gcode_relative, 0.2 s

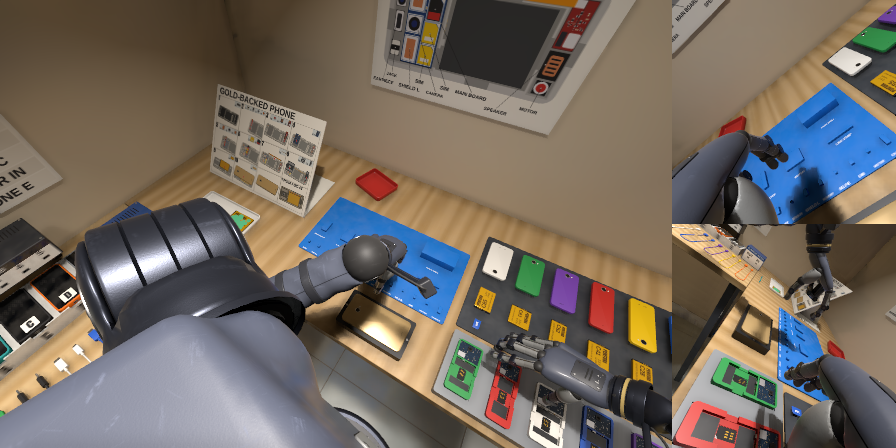R 460 -65 89, -4 26 -97, -13 96 26, 96, tips 15 -12 123, 21 106 124, 4 106 125, -13 107 122, -28 104 102. L 395 246 131, 2 1 -100, -95 -33 -2, 80, tips 15 1 124, 24 -94 126, 6 -94 125, -10 -40 66, -21 -39 60. Base. Head 51 51. Camera 98 59 716, 39 49 -78, 78 -62 0

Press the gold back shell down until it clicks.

M2
